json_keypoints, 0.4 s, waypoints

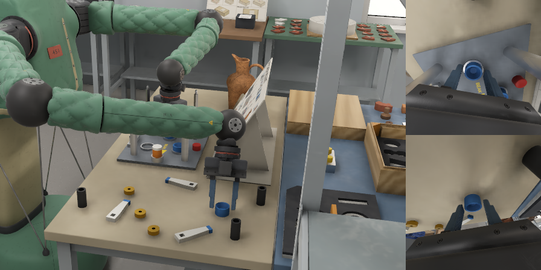R 920 -487 27, 9 -47 -88, 98 19 0, 45. L 634 -129 37, 0 0 -100, 94 -33 0, 49. Camera 1192 -1593 752, -26 87 -42, 95 30 3
{"right": {"points": [909.0, -430.6, 132.6, 887.7, -493.4, 27.3, 951.9, -481.1, 27.3]}, "left": {"points": [633.9, -129.4, 157.0, 666.3, -141.0, 36.9, 601.0, -117.9, 37.1]}}

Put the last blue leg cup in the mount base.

{"right": {"points": [908.4, -431.0, 133.6, 895.3, -492.2, 28.4, 943.3, -483.0, 28.4]}, "left": {"points": [634.6, -129.4, 156.1, 666.6, -141.0, 35.9, 601.3, -117.8, 36.3]}}
